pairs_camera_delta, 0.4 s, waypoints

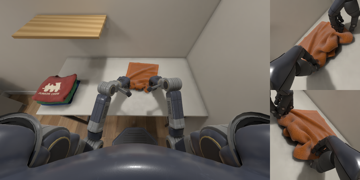R 127 -21 668, -2 47 88, -31 -84 44, 20, tips 15 29 124, 21 64 125, 4 64 125, -12 65 122, -28 67 109. L -52 -21 664, 12 37 92, -42 86 -29, 0, tips 12 -44 125, 20 -48 125, 4 -59 126, -13 -48 122, -27 -49 109. Base. Head 0 60. Camera 585, 0 -50 -87

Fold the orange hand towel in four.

R: position x=+7 y=+2 z=+0 rotation rx=-0.4 ry=-0.2 rz=-1.0 grip=-1 thumb thumb_x=+0 thumb_y=+0 thumb_z=+0 index index_x=-1 index_y=+0 index_z=+0 middle middle_x=+0 middle_y=-1 middle_z=+0 ring ring_x=+0 ring_y=+0 ring_z=+0 little little_x=+0 little_y=+0 little_z=+0 | L: position x=-16 y=+7 z=+0 rotation rx=-0.8 ry=-1.3 rz=-1.3 thumb thumb_x=+7 thumb_y=-30 thumb_z=-14 index index_x=-1 index_y=+16 index_z=-7 middle middle_x=+1 middle_y=+13 middle_z=-5 ring ring_x=+0 ring_y=+0 ring_z=+0 little little_x=+0 little_y=+0 little_z=+0 | base forward=+0 left=+0 turn_left=+0.0 | head pan=-0.1 tilt=-0.1
